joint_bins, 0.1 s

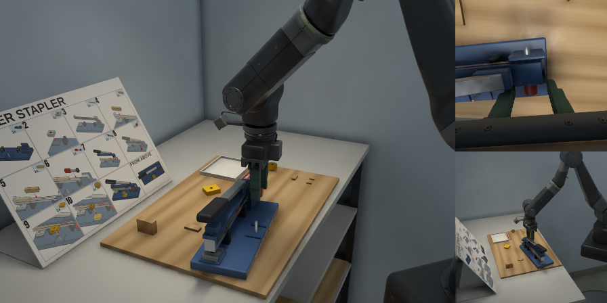R joints -38 41 94 0 45 -15, 468 233 913, 0 0 -100, 80 -60 0, 47. Torso joints 489. Base. Camera -324 558 1349, 88 -28 -38, -31 -95 -1

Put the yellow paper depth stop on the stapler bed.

128 126 127 128 131 128 110 128 128 128 128
